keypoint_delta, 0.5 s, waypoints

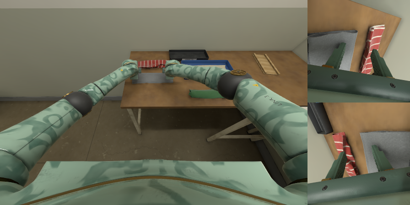R 101 507 584, 2 69 72, 2 72 -69, 55. L -125 507 581, 0 70 71, 0 -71 70, 56. Base. Head 0 58. Camera 545, 0 85 53, 100 0 0

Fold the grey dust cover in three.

R500500440500497503500503497 L500500450500497503500503497 B500500500 E500500
